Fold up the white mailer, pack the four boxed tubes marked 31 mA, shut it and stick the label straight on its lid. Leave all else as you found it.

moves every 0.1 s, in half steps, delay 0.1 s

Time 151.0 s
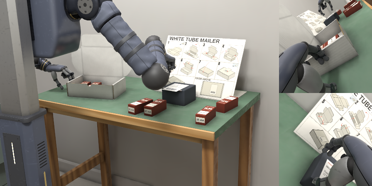C517 R529611680508598516549482585060t515509625i524584626m506584625r490540566l479539560e512583573 L402631739545589488415546524053t515487625i524420625m506420625r491460566l479461560e327584685

R597504450498574500500
R597506450498574500500
R597506450498572500500
R595506452498572500500
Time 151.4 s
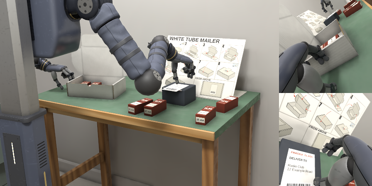C517 R550611669515598509586482548060t515509625i524584626m506584625r490540566l479539560e506589575 L402631739545589488415546524053t515487625i524420625m506420625r491460566l479461560e327584685

R593506454498572500500
R589506456498572502500e508504565
R585506457498572502500e516496569
R581504461498572502500e517490577
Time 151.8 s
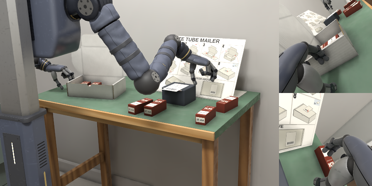C517 R573612657518598499598482491060t515509625i524584626m506584625r490540566l479539560e506591589 L402631739545589488415546524053t515487625i524420625m506420625r491460566l479461560e327584685

R579506463498572502500e521484581
R572512467498572500500e527476586
R564524470498568500500e527470582
R541542483500546502500
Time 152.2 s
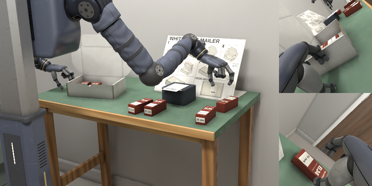C517 R587613650516598491584482448060t515509625i524584626m506584625r490540566l479539560e510588602 L402631739545589488415546524053t515487625i524420625m506420625r491460566l479461560e327584685

R518556493500522502500
R502542498
hold
hold
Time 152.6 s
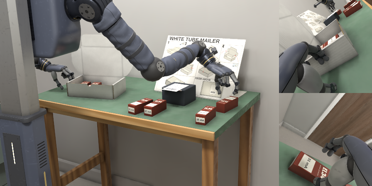C517 R591622648513598489575482436060t515509625i524584626m506584625r490540566l479539560e511585610 L402631739545589488415546524053t515487625i524420625m506420625r491460566l479461560e327584685

hold
hold
hold
R502524498500504500500t500504500i499495500m500495500
R504546496500506500500
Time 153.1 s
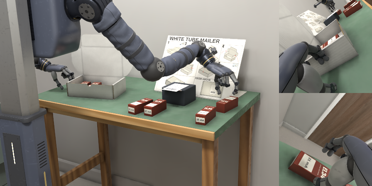C517 R591622648513598489575482436060t515509625i524584626m506584625r490540566l479539560e511585610 L402631739545589488415546524053t515487625i524420625m506420625r491460566l479461560e327584685

R502552498500506500500t500504500i500495500m500495500
R500544500t500504500i500495500m500495500
R498528500t500504500i500495500m500495500
Rt500504500i500495500m500495500
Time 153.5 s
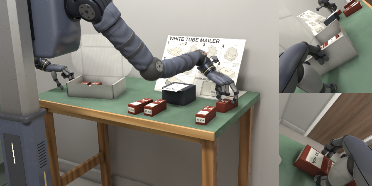C517 R592633647513598488572482433046t515515625i524576626m506576625r490540566l479539560e510585612 L402631739545589488415546524053t515487625i524420625m506420625r491460566l479461560e327584685

Rt500504500i500494500m500495500
Rt500504500i500495500m500495500
Rt500505500i500494500m500495500
Rt500504499i500498499m500499499
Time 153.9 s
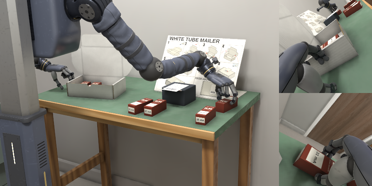C517 R592633647513598488572482433039t515517625i524572626m506572625r490540566l479539560e510585612 L402631739545589488415546524053t515487625i524420625m506420625r491460566l479461560e327584685

Rt500508499i500497499m500498499r500500498l500500498
Rt501513498i499496499m500496499r500500497l501500497
Ri499495499m500495499r500500497
Rt501513498i499493499m500494499r500500497l501501497
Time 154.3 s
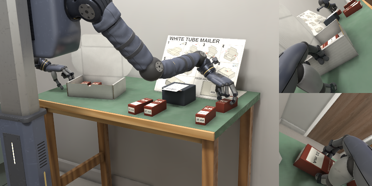C517 R592633647513598488572482433037t515519625i524572625m507572625r490540563l479539557e510585612 L402631739545589488415546524053t515487625i524420625m506420625r491460566l479461560e327584685

Rm499493498r500500497
Rr500500497l501500498
R500496500r500500497l500500498
R502472500
R502446500r500501497l500500498
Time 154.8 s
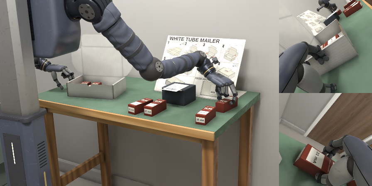C517 R592632647513598488572482433037t515519625i523571626m506571625r490540560l479539554e510585612 L402631739545589488415546524053t515487625i524420625m506420625r491460566l479461560e327584685

R500430500
R496428500500498502500l500501498
R490428503500492502500
R479432511500482500500r499501499e506502476
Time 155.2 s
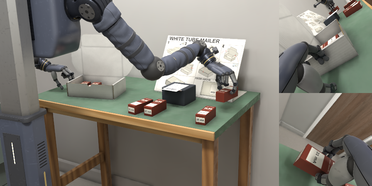C517 R591617647513599488573483434037t515519625i523571626m506571625r490541557l479540552e512584610 L402631739545589488415546524053t515487625i524420625m506420625r491460566l479461560e327584685

R456450523500460500500e493516453
R436470534500440500500r500502499l500501499
R423486539500430500500
R419494541500428500500
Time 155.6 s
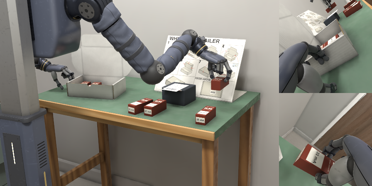C517 R583608652515598492588483456037t515519625i523571626m506571625r490542556l478541551e510588602 L402631739545589487415546524053t515487625i524420625m506420625r491460566l479461560e327584685

R417500543500428500500
R415502547500428502500e486506435
R411500548502428502500e494498439
R409500548502428500500e499494446
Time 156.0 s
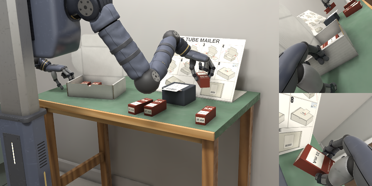C517 R563607663517598502597483514037t515519625i523571626m506571625r490543556l478542551e505591585 L402631739545589487415546524053t515487625i524420625m506420625r491460566l479461560e327584685

R409500548502428500500e505490454
R411500550502428502500e512484463
R411500550502428502500e518480473
R411500550500430502500e525478482
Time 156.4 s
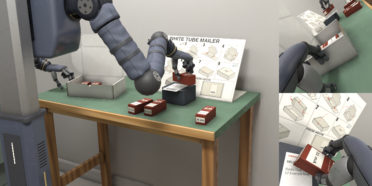C517 R545607673515598510580483557037t515519625i523571626m506571625r490543556l478542551e506589578 L402631739545589488415546524053t515487625i524420625m506420625r491460566l479461560e327584685

R411500550500430500500
R411500552502428502500
R411500550502428502500
R413498551502428502500
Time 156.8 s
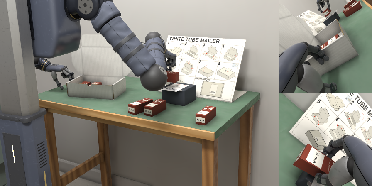C517 R525608683508599515541483590037t515519625i523571626m506571625r490543556l478542551e512584576 L402631739545589488415546524053t515487625i524420625m506420625r491460566l479461560e327584685

R412498553502428502500
R412500553500428502500
R412500553500430502500
R412498553502430502500
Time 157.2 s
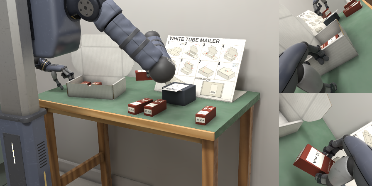C517 R505608694498599517489483598037t515519625i523571626m506571625r490543556l478542551e519579585 L402631739545589488415546524053t515487625i524420625m506420625r491460566l479461560e327584685

R412498555502428502500
R412498555502428500500
R412498555500428500500e475502613
R411498552500428502500
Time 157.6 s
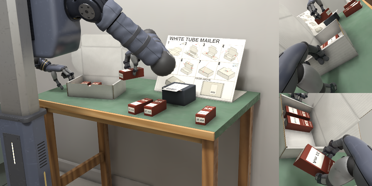C517 R483608706489599513436483575037t515519625i523571626m506571625r490543556l478542551e518578610 L402631739545589488415546524053t515487625i524420625m506420625r491460566l479461560e327584685

R411496550500430502500
R417498549502436500500
R421502545502460500500
R427508539
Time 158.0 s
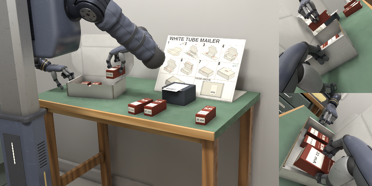C517 R464608717483598506408482536037t515519625i523571626m506571625r490543556l478542551e508576634 L402631739545589488415546524053t515487625i524420625m506420625r491460566l479461560e327584685

R442528530
R461546522
R479558511
R492560505
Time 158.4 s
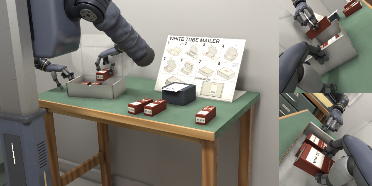C517 R454613722483598506408482534037t515519625i523571626m506571625r490543556l478542551e502577638 L402631739545589488415546524053t515487625i524420625m506420625r491460566l479461560e327584685

R498560500500500500500
R500554500
R500548498
R500540500
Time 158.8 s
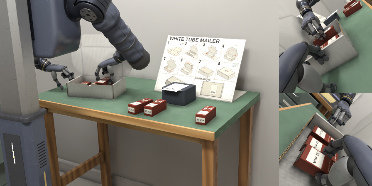C517 R453626723483598506408482534037t515519625i523571626m506571625r490543556l478542551e498580638 L402631739545589488415546524053t515487625i524420625m506420625r491460566l479461560e327584685

R500524500
hold
Rt500513498m501495499
hold
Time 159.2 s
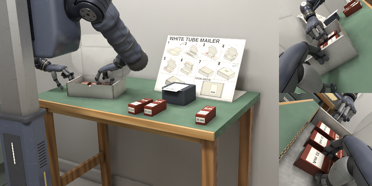C517 R452631723483598506408482534037t515519625i523571626m506571625r490543556l478542551e496581638 L402631739545589488415546524053t515487625i524420625m506420625r491460566l479461560e327584685

Rt500510498i500495499m500496499
R502502498t500503500i500498500m499499500
R504500498500498502500t500499500i500501500m499501500
R508492497505498514500t501498500i500502500m500502500
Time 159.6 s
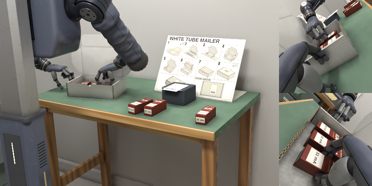C517 R453632723483598506408482534038t514518625i524571626m506571625r490543556l478542551e496581638 L402631739545589488415546524053t515487625i524420625m506420625r491460566l479461560e327584685

R508484499512500531500t501497500i500504500m500503500
R508492497514500537500t500496500i500505500m500504500
R500500498512500535500t500495500i500507500m500507500r500500503l500499503
R486504505510500529500t500498500r500499504
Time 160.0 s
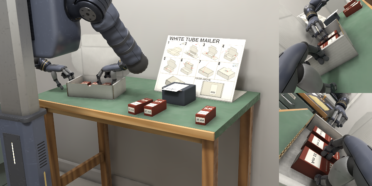C517 R454630723463592513414460531047t515514625i524576626m506576625r490543556l478542551e495584635 L402631739545589488415546524053t515487625i524420625m506420625r491460566l479461560e327584685

R473502510509500521500r500498507l501498506
R461500514r500499504l501499503
R457500515r499501504
R461500514t500502500r500500502l500500502
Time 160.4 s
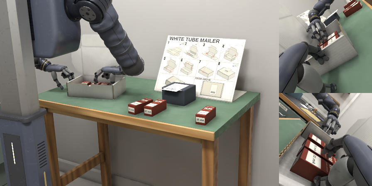C517 R448630725452586518419449529053t515512625i524580626m506580625r490541562l479539556e491585636 L402631739545589488415546524053t515487625i524420625m506420625r491460566l479461560e327584685

R473498508t500503499r500500502
R490486503497500490500
R502468498493500482500r500499501l500500502
R506442498495500486500r500499501e536484498
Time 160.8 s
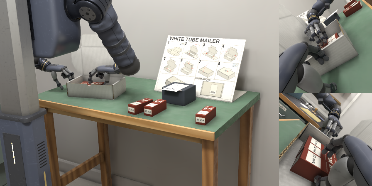C517 R442629727454587516418451529052t515513624i524580626m506580625r490541565l478539558e488585638 L402631739545589487415546524053t515487625i524420625m506420625r491460566l479461560e327584685

R506426494r500499501
R517426477t500500501
R533440456t500499501
R548466435498506498500
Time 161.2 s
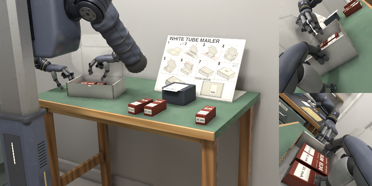C517 R445615724460591515415458530051t515514624i524580626m506580625r490540566l478539559e496583636 L402631739545589487415546524053t515487625i524420625m506420625r491460566l479461560e327584685

R559488420496512496500
R564500412494514494500
R566504410494514494500
R564504410495514492500
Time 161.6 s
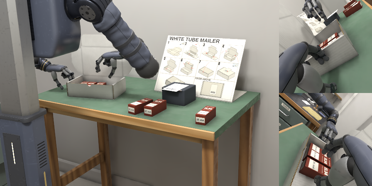C517 R459610706465592516416462539052t515513625i524580626m506580625r490540566l478539559e510585612 L402631739545589487415546524053t515487625i524420625m506420625r491460566l479461560e327584685

R564504410495516492500
R564504410492516494500
R566504410492516494500
R566502412495516492500
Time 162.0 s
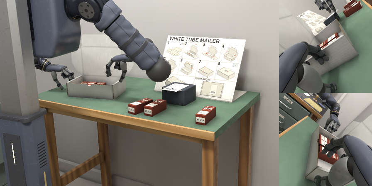C517 R471611689472595516419468549052t515513625i524580626m506580625r490540566l478539559e517582595 L402631739545589487415546524053t515487625i524420625m506420625r491460566l479461560e327584685

R564502412495516492500
R562504414495516492500
R559506416495516492500e528424408
R555510423495516492500
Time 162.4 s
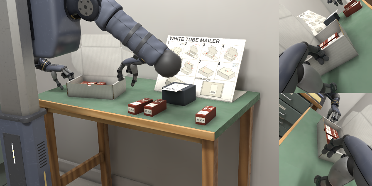C517 R485612670479597515424475560052t515513625i524580626m506580625r490540566l478539559e524571573 L402631739545589487415546524053t515487625i524420625m506420625r491460566l479461560e327584685

R548520433494514494500
R533542456494512494500
R515556477494508496500
R504540492498504498500
